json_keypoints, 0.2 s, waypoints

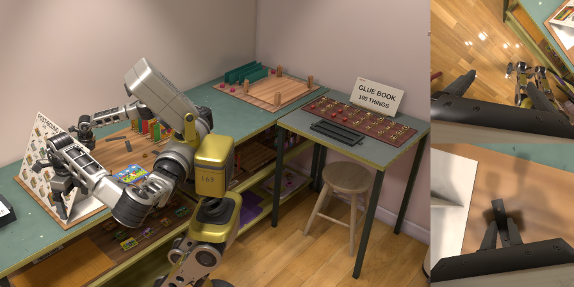R 640 -226 23, 21 -1 -98, -3 -100 0, 22. L 271 378 329, 0 0 -100, 0 -100 0, 110. Base. Camera -422 1243 1185, 23 -81 -54, -96 -27 -1
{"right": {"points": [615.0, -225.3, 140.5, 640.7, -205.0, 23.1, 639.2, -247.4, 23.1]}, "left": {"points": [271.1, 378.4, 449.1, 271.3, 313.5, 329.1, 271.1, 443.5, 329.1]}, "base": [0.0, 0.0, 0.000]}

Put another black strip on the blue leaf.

{"right": {"points": [608.4, -221.6, 160.2, 634.3, -204.8, 42.8, 632.4, -241.1, 42.8]}, "left": {"points": [271.0, 378.5, 449.1, 271.2, 313.5, 329.2, 271.1, 443.5, 329.1]}}
